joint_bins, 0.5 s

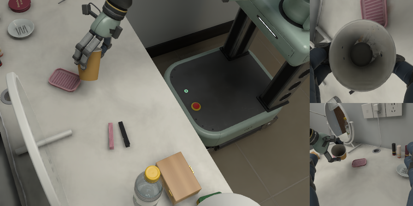R joints 35 85 51 86 -81 7, 604 -261 995, 69 72 -8, 70 -69 -19, 126, tips 0 -75 146, 12 74 147, -12 74 147. L joints -17 91 119 -20 -62 49, 702 53 865, 56 16 -82, -72 -40 -57, 55, tips 0 38 145, 12 -34 146, -12 -34 147. Torso joints 546. Camera 844 599 1566, -30 -42 -85, -89 45 9

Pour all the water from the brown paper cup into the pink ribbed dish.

128 128 128 128 128 128 255 128 128 128 128 128 128 128 128 128 152 128 100 198 125 128 79 128 127 128 128 128 128 128 128 128 128
